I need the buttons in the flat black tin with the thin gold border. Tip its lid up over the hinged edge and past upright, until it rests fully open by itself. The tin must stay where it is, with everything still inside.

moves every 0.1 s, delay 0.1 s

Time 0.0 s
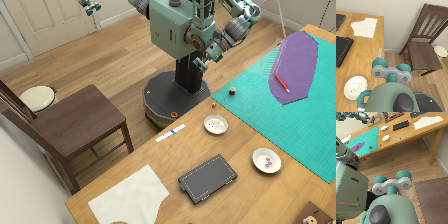C551 R416630509565551444429514431040e393620617 L530643423430558459452503587040e537583499

hold
L498502494500498500500
L494505484501495500500e499501496
L489509471502492500500e495503488
L486512461502490500500
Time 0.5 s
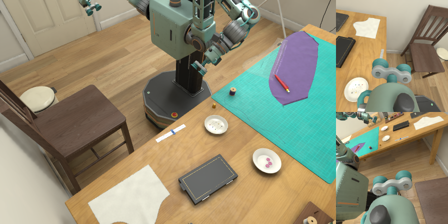C551 R416630509565551444429514431040e393620617 L528645416433559455446502584040e536584496

L484516455503488499500
L483519453503486499500
L484520454503485500500
L484521455503484500500e471517474
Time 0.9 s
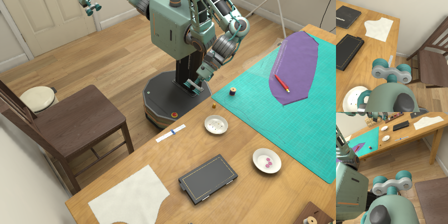C551 R416630509565551444429514431040e393620617 L521653396443562447431498572040e527589484

L486520459502484499500e469518478
L487519464502485499500e485511486
L489517468502486500500e524495495
L489517466502485500500e557488493
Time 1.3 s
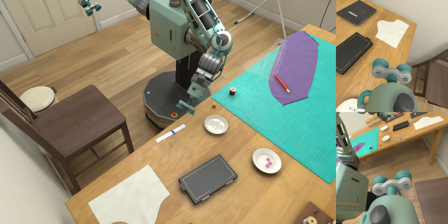C551 R415631509565551444429514431040e393620618 L515661381454565439418497558040e520594477

L488519464503483499500e564497480
L485521461503482499500e553512466
L483523459503481499500e536525454
L483524459503481499500e517535450
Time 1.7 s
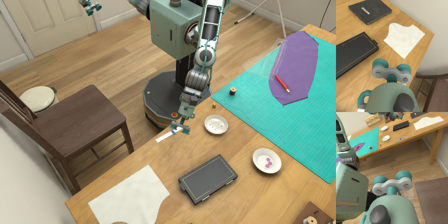C551 R416630509565551444429514431040e393620618 L510670364470568434407494536040e544594467

L485526459503480499500e501542448
L486528458504480499500e486547451
L486529459504480499500e472550457
L487530461504480499500e462553464
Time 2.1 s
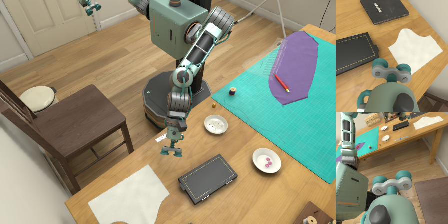C551 R416630509565551444429514431040e393620618 L502683344493574433400494504040e542617441

L489528465503481499500e455554472
L491524472503484499500e453552481
L493519480502488500500e459544489
L495512488501492500500e471533495
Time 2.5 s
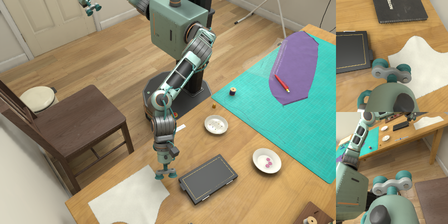C551 R416631509565551444429514431040e393620618 L499692332508577437402495482040e528634433

L498505495500496500500
hold
hold
hold
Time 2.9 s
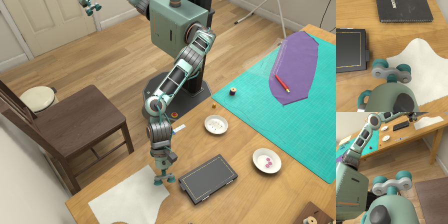C551 R416630509565551444429514431040e393620617 L498694330511577438403495477040e520643432

R500500500
L500501500
L501506499502501500500
L502512497504503500500e498515495
L502516497505502501500e498522494
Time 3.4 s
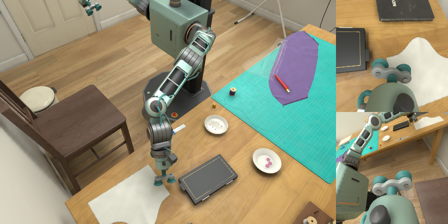C551 R416630509565551444429514431040e393620617 L498696330510579439403496478040e520644431

L503519498506501503500e497522495
L503517499505500503500e499518496
L503512500503500502500e500513497
L505507499e502507498
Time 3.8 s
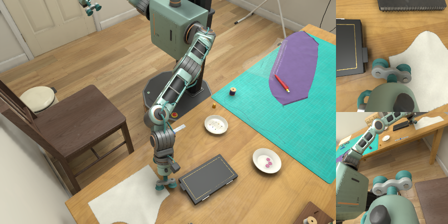C551 R416630509565551444429514431040e393620617 L499704329507583445402494479040e519653429

L508504499e504504498
L508501499e506500498
L507499499e506496499
L504498500
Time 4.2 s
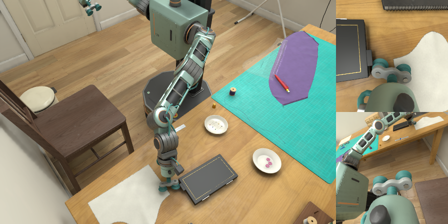C551 R416630509565551444429514431040e393620617 L502705328506584446402494479040e521655428

L501497500
L500495500
L500492500499500499500
L500489500498500499500
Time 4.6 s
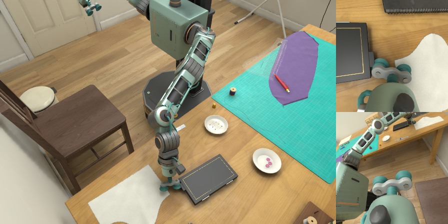C551 R416630509565551444429514431040e393620617 L503703328506583445402494479040e522654428

L500485500497500498500
L501483498496501497500
L502482496496502496500
L504480493495502495500
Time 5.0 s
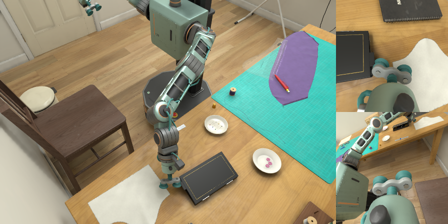C551 R416630509565551444429514431040e393620617 L503697328509580441402496480040e522650429

L506480491494501495500
L508482489494502495500
L510483486493502494500
L513485486493503494500
